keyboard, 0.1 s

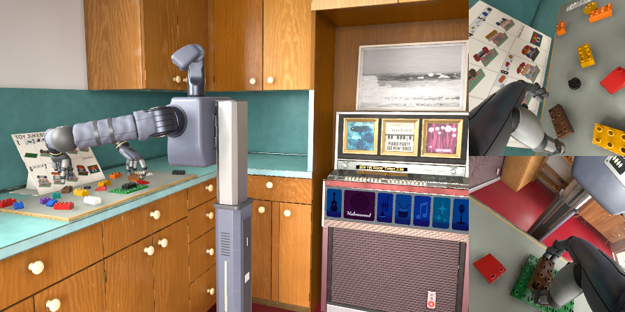R -455 341 1899, 0 100 0, 90 0 -43, 58, tips 15 9 124, 23 82 125, 6 82 125, -10 43 56, -22 41 51. L -741 342 1811, 0 100 0, 14 0 -99, 85, tips 15 3 125, 24 -97 125, 6 -97 125, -10 -40 66, -22 -39 60. Base. Camera 413, 0 13 99, 100 1 0

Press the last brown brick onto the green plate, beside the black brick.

R> x15
